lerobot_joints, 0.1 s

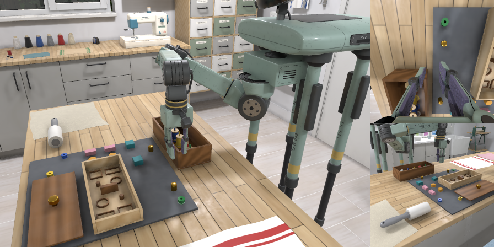R joints 45 112 -71 116 -61 96 -14, 595 127 110, 0 -1 -100, 100 0 0, 31. Torso joints 618. Base. Camera 871 841 585, -35 -82 -45, -92 39 0
{"j1.pos": 45.4, "j2.pos": 112.5, "j3.pos": -71.5, "j4.pos": 116.3, "j5.pos": -61.4, "j6.pos": 95.8, "j7.pos": -13.9, "grip.pos": 26, "t1.pos": 618.1, "forward.pos": 0.0, "left.pos": 0.0, "turn_left.pos": 0.0}

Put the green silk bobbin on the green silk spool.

{"j1.pos": 35.3, "j2.pos": 111.7, "j3.pos": -74.1, "j4.pos": 110.4, "j5.pos": -64.0, "j6.pos": 96.3, "j7.pos": -10.4, "grip.pos": 26, "t1.pos": 619.1, "forward.pos": -0.2, "left.pos": 0.1, "turn_left.pos": 0.0}
